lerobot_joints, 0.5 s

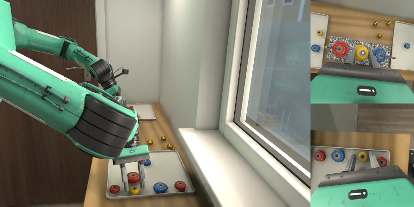R joints 65 39 -100 105 -125 100 162, 487 -262 28, 0 -50 -87, -100 -2 1, 41. L joints 69 49 -91 120 42 -68 -114, 560 167 139, 49 -13 -86, -25 -97 0, 38. Torso joints 695. Base. Camera 304 -922 516, 33 89 -30, 94 -34 2
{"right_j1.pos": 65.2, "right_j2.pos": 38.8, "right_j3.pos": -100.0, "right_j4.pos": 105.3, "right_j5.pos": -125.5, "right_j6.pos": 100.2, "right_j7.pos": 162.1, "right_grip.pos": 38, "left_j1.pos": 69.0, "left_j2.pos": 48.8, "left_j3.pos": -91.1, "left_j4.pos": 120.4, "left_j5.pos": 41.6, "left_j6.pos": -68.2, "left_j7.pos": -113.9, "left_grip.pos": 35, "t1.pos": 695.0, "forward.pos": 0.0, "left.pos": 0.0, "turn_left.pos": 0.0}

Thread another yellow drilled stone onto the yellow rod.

{"right_j1.pos": 64.6, "right_j2.pos": 38.5, "right_j3.pos": -100.2, "right_j4.pos": 104.6, "right_j5.pos": -126.0, "right_j6.pos": 99.6, "right_j7.pos": 162.1, "right_grip.pos": 38, "left_j1.pos": 65.7, "left_j2.pos": 47.9, "left_j3.pos": -92.5, "left_j4.pos": 118.0, "left_j5.pos": 37.4, "left_j6.pos": -65.5, "left_j7.pos": -113.0, "left_grip.pos": 26, "t1.pos": 695.1, "forward.pos": 0.0, "left.pos": 0.1, "turn_left.pos": 0.0}
